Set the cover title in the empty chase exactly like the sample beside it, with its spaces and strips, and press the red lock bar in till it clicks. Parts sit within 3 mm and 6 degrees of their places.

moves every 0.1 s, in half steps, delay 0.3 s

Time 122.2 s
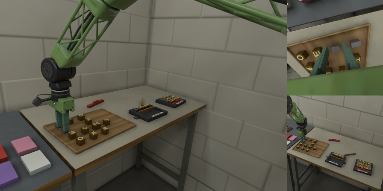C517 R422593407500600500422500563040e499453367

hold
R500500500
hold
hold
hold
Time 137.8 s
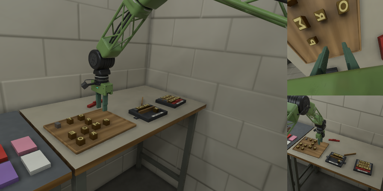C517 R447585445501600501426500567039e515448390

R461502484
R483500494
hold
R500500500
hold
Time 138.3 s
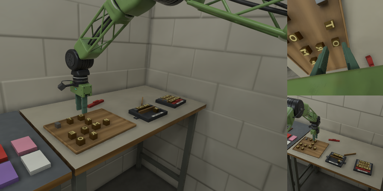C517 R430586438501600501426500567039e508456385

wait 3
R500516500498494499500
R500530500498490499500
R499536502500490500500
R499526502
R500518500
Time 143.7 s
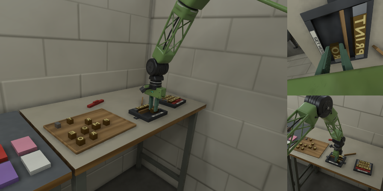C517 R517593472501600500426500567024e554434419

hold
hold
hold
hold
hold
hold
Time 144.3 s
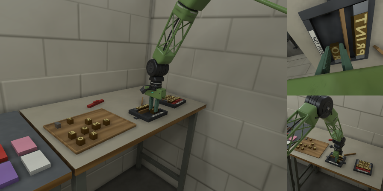C517 R517593473500600500426500567028e554434420

R500486500
R499470497
R487456487
R472452476
R449468457
R433486443500500500511
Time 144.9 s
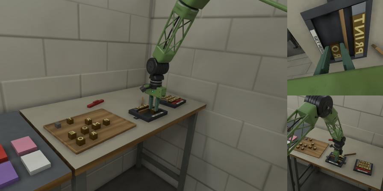C517 R517589472500600500426500567029e555430417

R423500435
R424504433
R424504433
R421504435
R423504435
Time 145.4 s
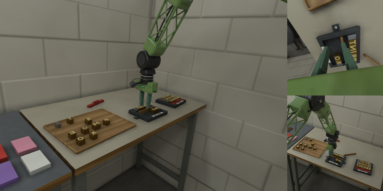C517 R500583458500600500426500567039e543426405

R424504433
R424504433
R424504433
R423502435
R423502435
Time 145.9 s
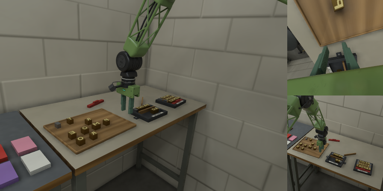C517 R481584441501600500426500567040e531428395

R424504433
R424506433
R427504437
R433502443
R449502457
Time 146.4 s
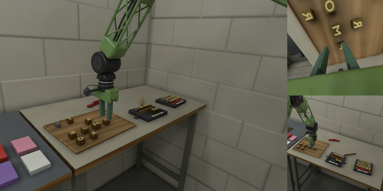C517 R459585423501600500426500567040e518431381

R467502474
R487502489
hold
hold
R500500500
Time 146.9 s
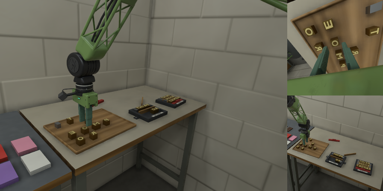C517 R444586410501600500426500567040e509435371

hold
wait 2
R500514500500494500500
R499528497500490500500
R498534499500492500500
R498530499
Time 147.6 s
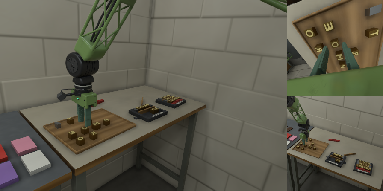C517 R443587409500600500425500566040e509436371

R500520500
R500510500
R500502500
R500500500500500500473
hold
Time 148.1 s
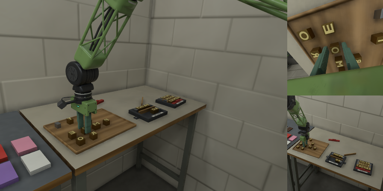C517 R443594409500600500423500563040e507441372

hold
R500500500
hold
hold
hold
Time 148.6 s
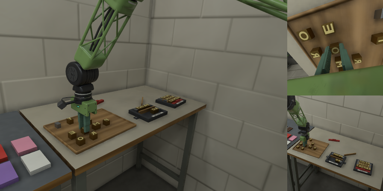C517 R443594409500600500423500563025e507441372

hold
R500484500
R502468501
R513450511
R529446525
R552460545
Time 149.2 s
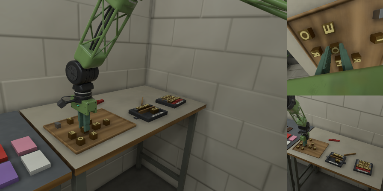C517 R443590409500600500423500563024e508439372

R572484561500502500500
R580498570
R584502569498502499500
R584502569
R581502570500502500500
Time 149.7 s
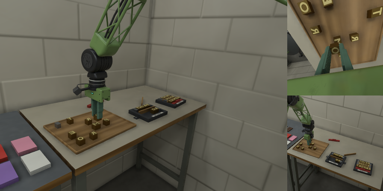C517 R458582422500600500423500564024e519429380

R582500569
R582500569501502498500
R581502570501504498500
R582504569
R582502569
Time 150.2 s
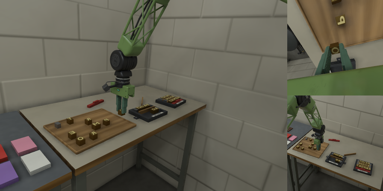C517 R482583442500600500424500565024e532427395

R582500569500502500500
R578502567
R574502561500502500500
R554502546
R534500529
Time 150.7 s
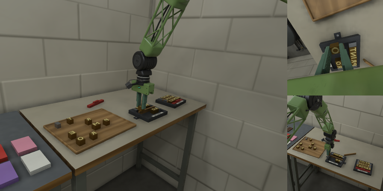C517 R504584461500600500426500567024e547426409

R516500514
hold
hold
hold
hold
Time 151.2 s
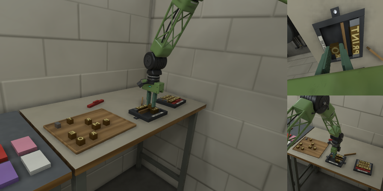C517 R513584468500600500426500567024e553427414

hold
R499512497
R499524497503500499500
R498532499
R500530500
R503526503
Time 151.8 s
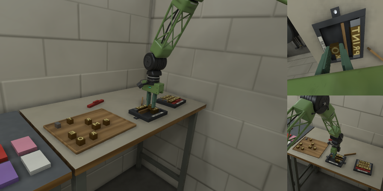C517 R513587468501600500426500567024e552429415

R503518503
R501508503
R500502500500500500510
R500502500500500500504
hold
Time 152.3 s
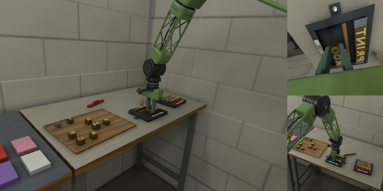C517 R513593468501600501426500567024e551433417

hold
hold
hold
hold
hold
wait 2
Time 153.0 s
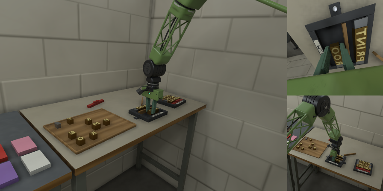C517 R513593468501600501426500567028e551433417

R500484500
R499468497
R485454488
R469454474
R445470456500498500500
R427488443500496500511
R416504437498496499500
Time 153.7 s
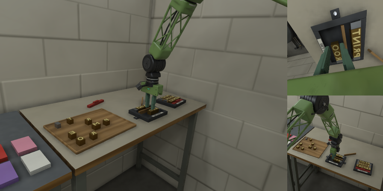C517 R510584465501600501426500567029e550427412

R417506435
R418504436500496500500
R418504436
R418506436499496502500
R418504436
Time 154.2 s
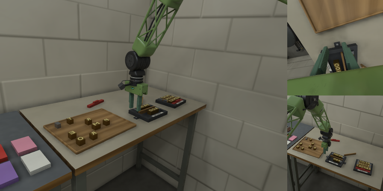C517 R490584450501600500424501565040e539427402

R418504436500496500500
R418506436500496500500
R420506438
R427504443499498502500
R445502456499496502500
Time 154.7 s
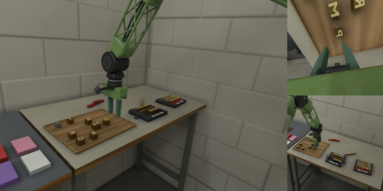C517 R465585430501600500421500562040e522431386

R467502472
R485500488
hold
hold
hold
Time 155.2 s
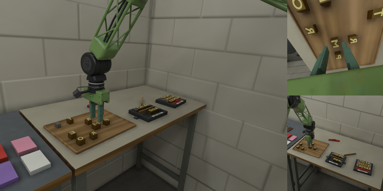C517 R452586420500600500420500560040e514434379

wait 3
R500514500500502500500
R500530500500506500500
R500536500
R501530498500502500500
R501518498
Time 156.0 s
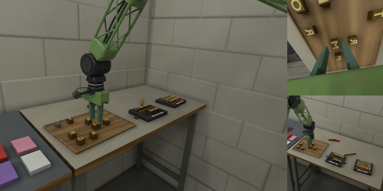C517 R452589420500600500422500562040e514437379

R500510500
hold
hold
R500500500500500500473
hold
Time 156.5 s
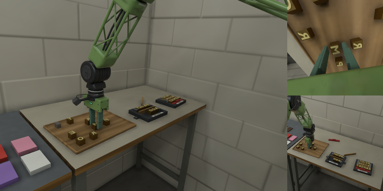C517 R452594420500600500422500563040e512440380

hold
hold
hold
hold
hold
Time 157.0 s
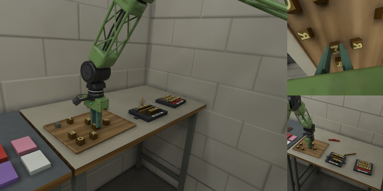C517 R452594420500600500422500563025e512440380

hold
R500488500
R502472501
R508454507
R520444515500502500500
R543458534
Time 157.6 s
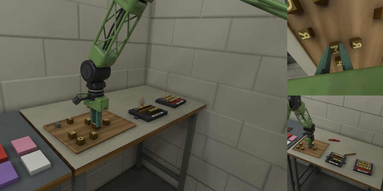C517 R452591420500600500422500563024e513438380

R565478550500502500500
R577494558
R578500561501502498500
R578502561501504498500
R578502561
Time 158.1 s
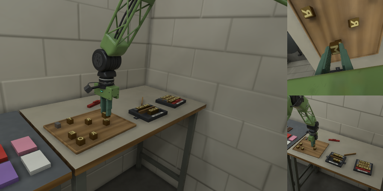C517 R466582430500600500423500564024e523429386

R581500560500502500500
R578502561
R577504560500502500500
R577502558
R576500556500502500500
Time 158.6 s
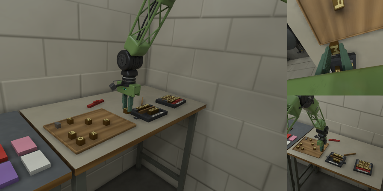C517 R485583446500600500425500566024e534427396

R569502551
R550502538501502498500
R530502523
R513500511
hold
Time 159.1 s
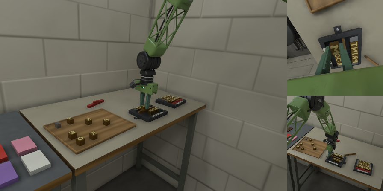C517 R507584462500600500426500567024e549426410

hold
hold
hold
R501512498
R501526498
R500532500
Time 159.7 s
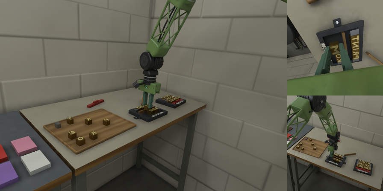C517 R508584463501600500426500567024e550426411

R501530503
R501524503
R501518503
R502508501
R502502501500500500510
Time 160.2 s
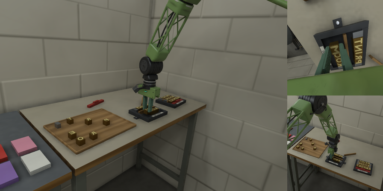C517 R509591463501600500426500567024e548432413

R502502501500500500504
hold
hold
hold
hold
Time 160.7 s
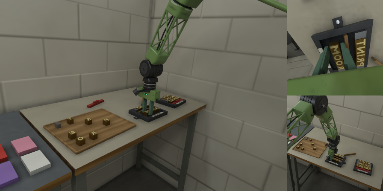C517 R509593463501600500426500567031e548433414

hold
R500484500
R496470499
R484456492
R465454484
R440468471
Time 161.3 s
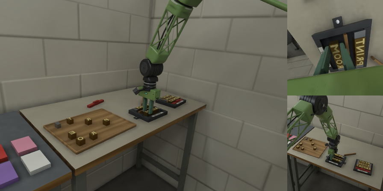C517 R509590463500600500426500567029e548430413

R420486462500498500511
R409502456
R409504456
R410502454
R408502455500498500500
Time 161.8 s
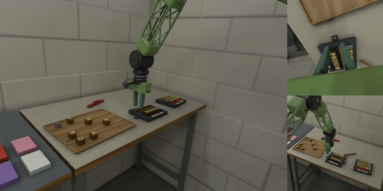C517 R491583455501600500425500566040e539428403

R409504456
R409504456499498502500
R409504456
R407504455
R409504456500498500500
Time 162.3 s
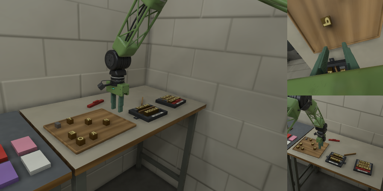C517 R466584443501600500424501566040e525435393

R409502456
R409504456
R409506456
R409504456499498502500
R410502454
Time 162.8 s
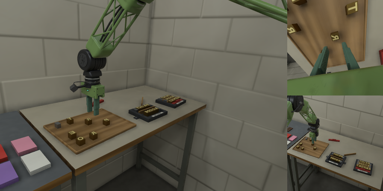C517 R440585430501600500424501565040e511444382

R413502459
R420504462502498501500
R440504471
R464502481
R483498494
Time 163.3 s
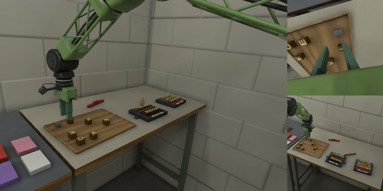C517 R416585418501600500423500564040e500457372

hold
hold
hold
hold
hold
hold
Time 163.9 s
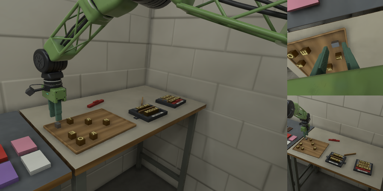C517 R411586416500600501423500563040e497460370

R501516498
R501530498
R498536499
R498530499
R500520500
R500510500
hold
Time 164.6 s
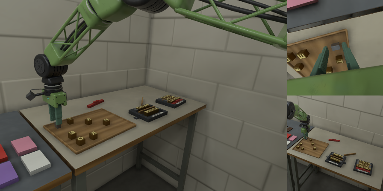C517 R411591416500600500423500563040e496464371

R500500500500500500473
hold
hold
R500502500
hold
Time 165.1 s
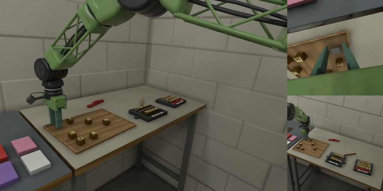C517 R411594416500600501423500563034e496466371

hold
hold
hold
R500486500
R502468501
R514450507
